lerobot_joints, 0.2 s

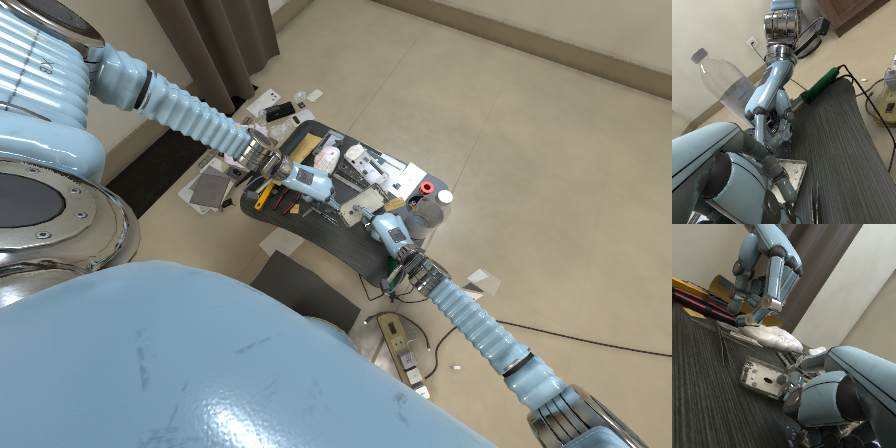R joints 49 39 -61 89 -2 -8 44, 534 63 272, 4 24 -97, 60 77 21, 0, tips 34 119 86, 32 167 127, 6 63 69, -9 58 62, -21 58 56. L joints 73 84 -95 103 -2 14 51, 501 210 329, 0 7 -100, -31 95 7, 0, tips 16 -75 126, 21 -105 128, 1 -69 81, -12 -63 72, -23 -60 63. Torso joints 14. Camera 276 29 925, 31 19 -93, 52 -86 0
{"right_j1.pos": 49.1, "right_j2.pos": 38.8, "right_j3.pos": -61.0, "right_j4.pos": 89.2, "right_j5.pos": -1.9, "right_j6.pos": -7.9, "right_j7.pos": 44.5, "right_grip.pos": 0, "right_thumb_x.pos": 34.2, "right_thumb_y.pos": 119.3, "right_thumb_z.pos": 85.6, "right_index_x.pos": 31.8, "right_index_y.pos": 166.9, "right_index_z.pos": 126.9, "right_middle_x.pos": 5.9, "right_middle_y.pos": 62.7, "right_middle_z.pos": 68.7, "right_ring_x.pos": -9.2, "right_ring_y.pos": 58.0, "right_ring_z.pos": 62.3, "right_little_x.pos": -21.1, "right_little_y.pos": 57.8, "right_little_z.pos": 56.4, "left_j1.pos": 73.5, "left_j2.pos": 83.8, "left_j3.pos": -94.9, "left_j4.pos": 102.7, "left_j5.pos": -1.9, "left_j6.pos": 14.2, "left_j7.pos": 50.6, "left_grip.pos": 0, "left_thumb_x.pos": 16.1, "left_thumb_y.pos": -74.6, "left_thumb_z.pos": 126.4, "left_index_x.pos": 20.6, "left_index_y.pos": -105.2, "left_index_z.pos": 128.0, "left_middle_x.pos": 0.7, "left_middle_y.pos": -68.9, "left_middle_z.pos": 80.5, "left_ring_x.pos": -12.3, "left_ring_y.pos": -63.1, "left_ring_z.pos": 72.2, "left_little_x.pos": -22.8, "left_little_y.pos": -60.4, "left_little_z.pos": 62.8, "t1.pos": 14.3}

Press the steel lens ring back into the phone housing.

{"right_j1.pos": 51.2, "right_j2.pos": 39.0, "right_j3.pos": -63.8, "right_j4.pos": 88.8, "right_j5.pos": -0.3, "right_j6.pos": -11.9, "right_j7.pos": 44.9, "right_grip.pos": 0, "right_thumb_x.pos": 34.0, "right_thumb_y.pos": 119.1, "right_thumb_z.pos": 86.2, "right_index_x.pos": 28.4, "right_index_y.pos": 148.7, "right_index_z.pos": 136.2, "right_middle_x.pos": 5.9, "right_middle_y.pos": 62.7, "right_middle_z.pos": 68.5, "right_ring_x.pos": -9.6, "right_ring_y.pos": 57.9, "right_ring_z.pos": 63.2, "right_little_x.pos": -20.4, "right_little_y.pos": 57.9, "right_little_z.pos": 56.0, "left_j1.pos": 51.2, "left_j2.pos": 85.0, "left_j3.pos": -73.0, "left_j4.pos": 105.9, "left_j5.pos": 11.0, "left_j6.pos": 8.7, "left_j7.pos": 42.3, "left_grip.pos": 0, "left_thumb_x.pos": 16.0, "left_thumb_y.pos": -74.2, "left_thumb_z.pos": 126.3, "left_index_x.pos": 20.2, "left_index_y.pos": -103.2, "left_index_z.pos": 127.8, "left_middle_x.pos": 0.9, "left_middle_y.pos": -70.3, "left_middle_z.pos": 81.7, "left_ring_x.pos": -12.3, "left_ring_y.pos": -62.5, "left_ring_z.pos": 72.0, "left_little_x.pos": -21.4, "left_little_y.pos": -60.3, "left_little_z.pos": 62.8, "t1.pos": 13.6}
